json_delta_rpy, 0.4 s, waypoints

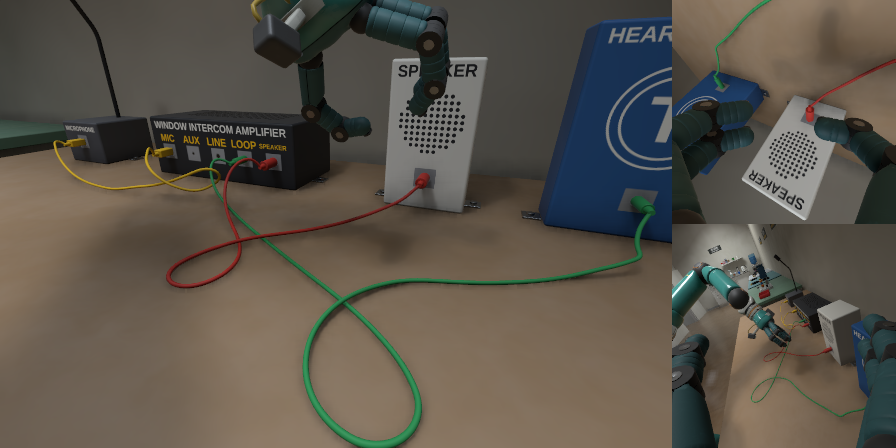R 482 -215 343, 19 98 -7, 94 -20 -29, 126, tips 0 -75 146, 12 74 147, -12 74 147. L 497 108 133, 44 -49 -75, 19 87 -45, 46, tips 0 32 130, 12 -31 131, -12 -31 130. Base. Head 23 24. Camera 187 36 169, 84 35 -41, 39 -92 0

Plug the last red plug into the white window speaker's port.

{"done": true}
